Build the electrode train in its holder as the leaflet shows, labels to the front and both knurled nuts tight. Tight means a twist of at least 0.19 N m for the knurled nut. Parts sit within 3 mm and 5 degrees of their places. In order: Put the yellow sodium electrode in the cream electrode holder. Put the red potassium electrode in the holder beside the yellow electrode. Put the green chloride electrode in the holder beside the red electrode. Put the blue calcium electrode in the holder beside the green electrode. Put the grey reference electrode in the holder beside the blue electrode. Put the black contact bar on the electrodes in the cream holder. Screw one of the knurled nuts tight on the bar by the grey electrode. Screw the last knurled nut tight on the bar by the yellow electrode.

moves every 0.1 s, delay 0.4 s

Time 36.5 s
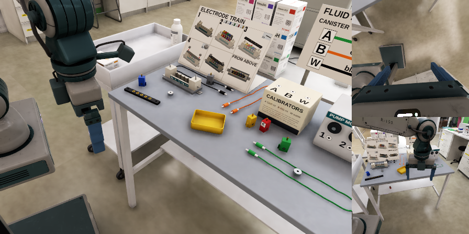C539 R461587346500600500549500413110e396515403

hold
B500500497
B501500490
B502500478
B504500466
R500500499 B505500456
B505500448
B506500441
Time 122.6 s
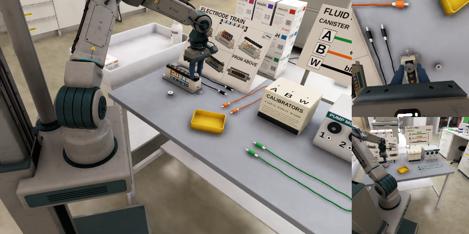C539 R527639496500600500452500413034e453547465

R500500499500443500500
R501500499500444500500e512492489
R501499500500444500500
R500500500500443500500
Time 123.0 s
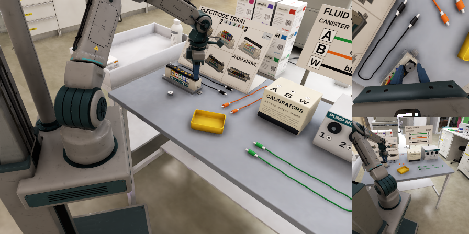C539 R527639496500600500523500403034e458541458

R500500499500443500500
R501500499500444500500e511496489
R501499500500444500500
R500499501500443500500
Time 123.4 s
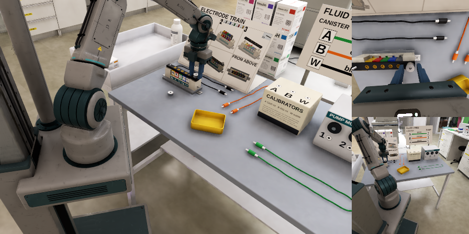C539 R527639496500600500588500453034e464538453

R500500500500443500500
R501500500500443500500e512497490
R501500501500444500500
R500500501500444500500
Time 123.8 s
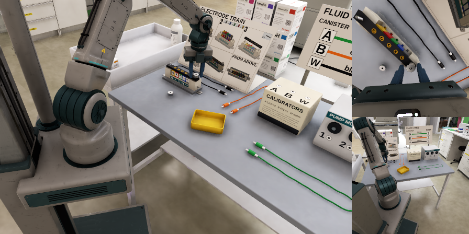C539 R528639496500600500594500535034e469536448

R500500500500443500500e511499489
R500499500501447500466
R499500500501467501500
R500500500500488500500
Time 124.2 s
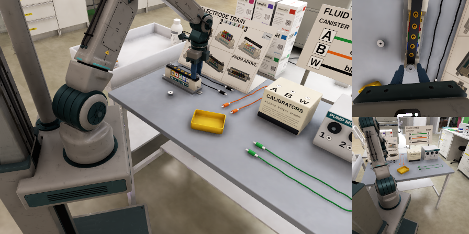C539 R528639496500600499526500596034e475535443

hold
R500500499500505500500
R500500499500525500500
R500500499500547500500e489501511
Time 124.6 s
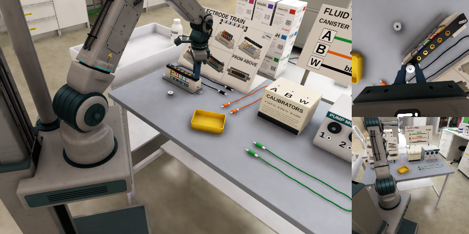C539 R528639496500600500486500599023e478534440

R500500499500557500500
R500500499500559500500
R499500498500559500500
R499500498500559500500e486504514
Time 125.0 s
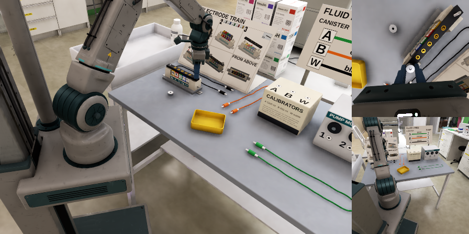C539 R528639496500600500532500595022e476535442

R499500498499559501500
R499500498499559501500
R499500498499559500500
R498500498500559500500e486506515
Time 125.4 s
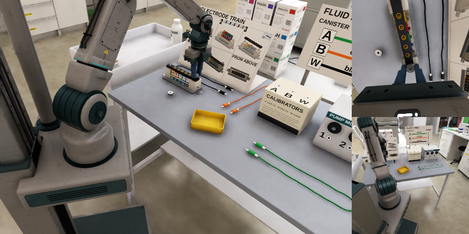C539 R528639496500600500593500536022e470535447

R498500498500560501500
R498500498499560501500
R498500498499559501500e486510515
R498501498499559501500
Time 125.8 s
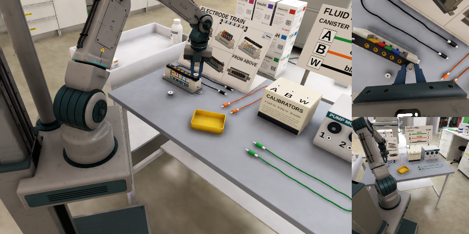C539 R528639496500600500592500461022e464538453

R497501499499559500500
R497501499499559500500e486512515
R498501499500559501500
R498501499500559501500e487515516
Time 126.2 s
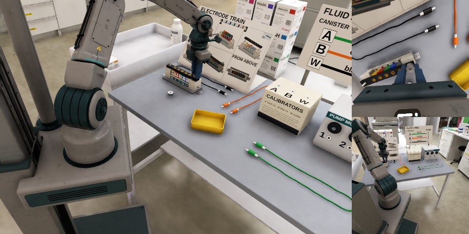C539 R528639496500600500528500404022e459541459

R498501499500559501500
R498501500499559500500
R498501500499559500500
R498501500500557501500e490517514
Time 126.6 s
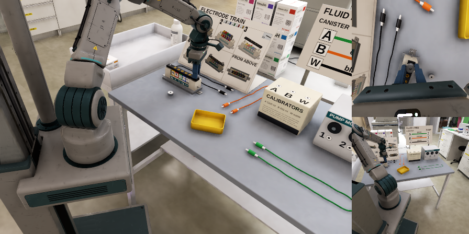C539 R528639496500600500444500417022e453547465

R498500500500547500500
R499500500500536500500
R499500500500530500500
R499500500500529500500
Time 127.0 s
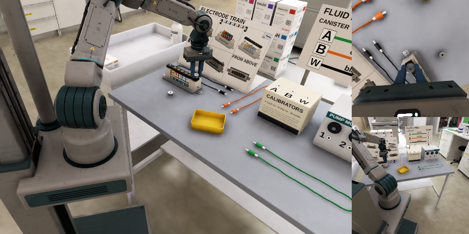C539 R528639496500600500401500490022e449553470

R499500500500529500500e496511507
R499500500500528500500
R499500500500518500500
hold
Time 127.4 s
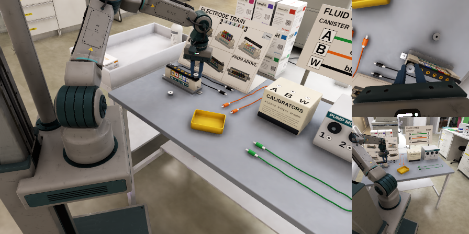C539 R527639496500600500409500542022e447557473

hold
R499500500500502501514
R499500500500502501512
R499500500500501500500
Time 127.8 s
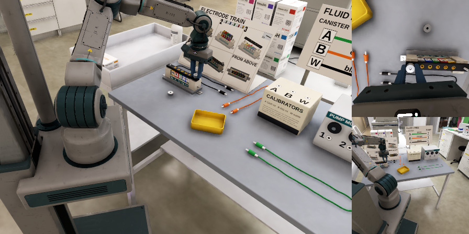C539 R527639497500600500420500559023e445560475

hold
R500499500500499500500
R499494499500497500500
R497488499500491500512
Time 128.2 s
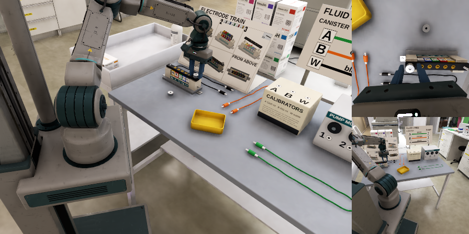C539 R527639497499600500420500561035e445560475

R492486497500477500500
R488488495500462500500
R485493494500453500500e493478485
R484497493500449500500e493479485
